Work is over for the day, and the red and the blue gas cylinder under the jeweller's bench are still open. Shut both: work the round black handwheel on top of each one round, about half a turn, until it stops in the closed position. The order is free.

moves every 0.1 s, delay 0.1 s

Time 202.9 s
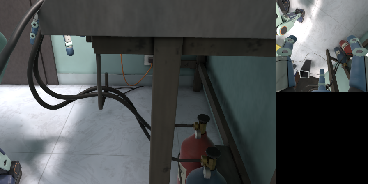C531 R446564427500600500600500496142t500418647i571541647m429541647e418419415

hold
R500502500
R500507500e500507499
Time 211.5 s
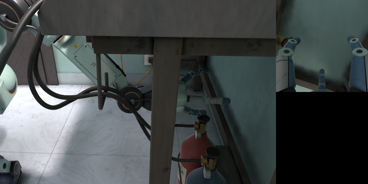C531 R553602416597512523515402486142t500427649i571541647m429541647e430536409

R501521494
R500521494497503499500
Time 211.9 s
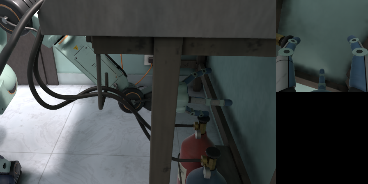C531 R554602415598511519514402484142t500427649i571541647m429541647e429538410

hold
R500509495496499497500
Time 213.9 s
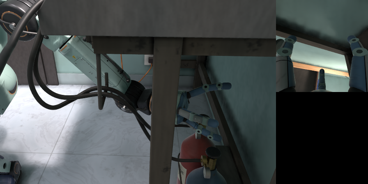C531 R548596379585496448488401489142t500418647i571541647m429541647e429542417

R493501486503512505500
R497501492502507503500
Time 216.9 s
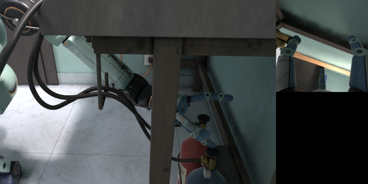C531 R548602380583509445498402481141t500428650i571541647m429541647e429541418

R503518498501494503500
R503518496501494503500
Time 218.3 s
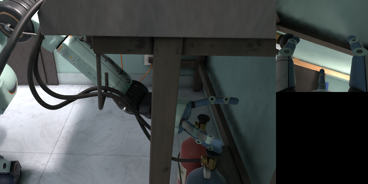C531 R550601374588508452497402478142t500424649i571541647m429541647e428543413

hold
hold
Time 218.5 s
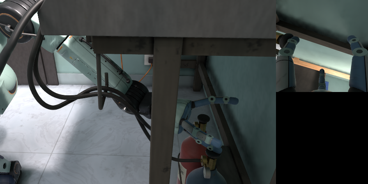C531 R550601374588508452497402478142t500424649i571541647m429541647e428543413

R494510497494503502500
R494499496492506500500
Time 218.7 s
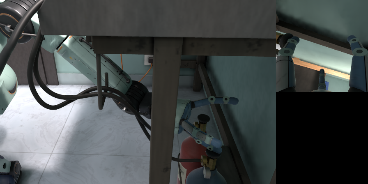C531 R550600374587506451495402480142t500421648i571541647m429541647e427544413

R496491496493507498500
R498485497494506497500t500472481
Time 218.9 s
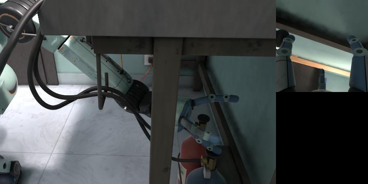C531 R549597372584501446491402484142t500407642i571541647m429541647e428544415

R497482501493506496500t500482486
R494481506492507495500t500492493
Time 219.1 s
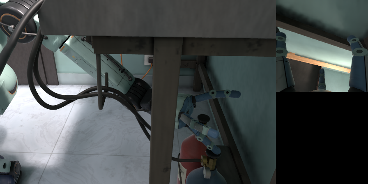C531 R549593372582495443487401489142t500392631i571541647m429541647e428543416

R489492513493504495500t500506504
R482505519495500495500t500522515
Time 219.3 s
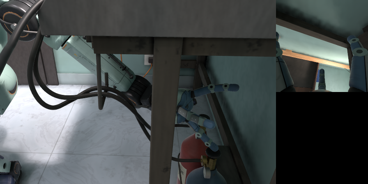C531 R546590375580489440483402495142t500392631i571541647m429541647e429543417

R475510526495498495500t500524515
R469509531494498494500t500518510
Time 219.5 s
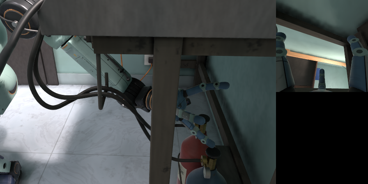C531 R541592380580485442479402498142t500409642i571541647m429541647e430540417

R465505532494498493500t500509504
R463501530495497494500
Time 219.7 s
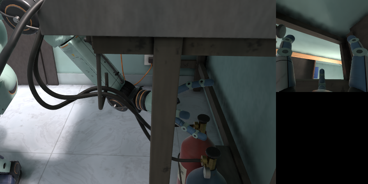C531 R533594388580478444475403501142t500417646i571541647m429541647e431538418

R461497528495497494500
R460494525496497494500
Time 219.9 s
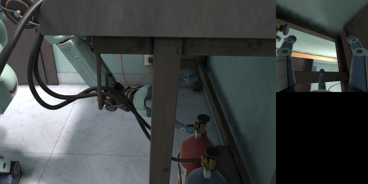C531 R525593394581474447471404504142t500418646i571541647m429541647e432534418

R462493522496497495500
R467492518497497496500
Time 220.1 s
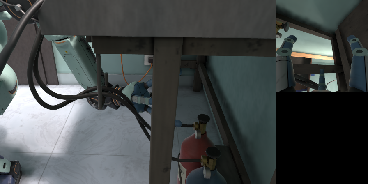C531 R516591399581470450468405505142t500418646i571541647m429541647e433531417

R474493514497498497500
R481494510498499497500
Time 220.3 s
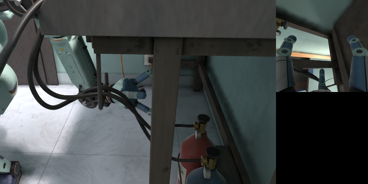C531 R510590402582468452467406506142t500418646i571541647m429541647e434528417

R490497505
hold
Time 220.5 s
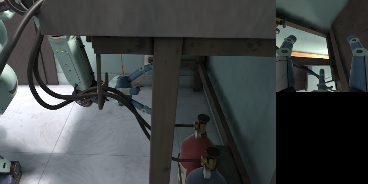C531 R508589403581466453465406507142t500418646i571541647m429541647e434528417

hold
hold
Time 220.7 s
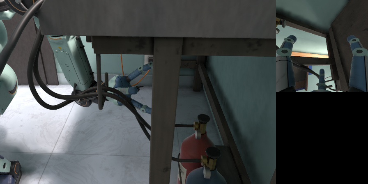C531 R508589403581466452465407507142t500418646i571541647m429541647e434528417

hold
hold
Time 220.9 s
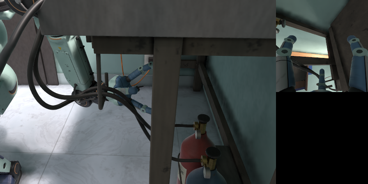C531 R508589403581466452465407507142t500418646i571541647m429541647e434528417

hold
hold
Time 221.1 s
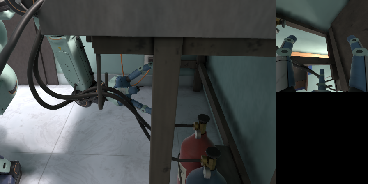C531 R508589403581466452465407507142t500418646i571541647m429541647e434528417

hold
hold
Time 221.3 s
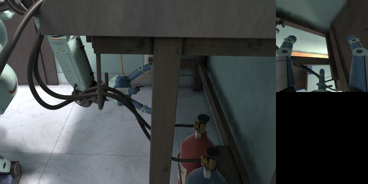C531 R508589403581466452465407507142t500418646i571541647m429541647e434528417

hold
hold
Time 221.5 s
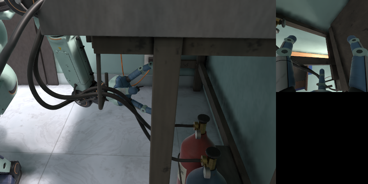C531 R508589403581466452465407507142t500418646i571541647m429541647e434528417

done
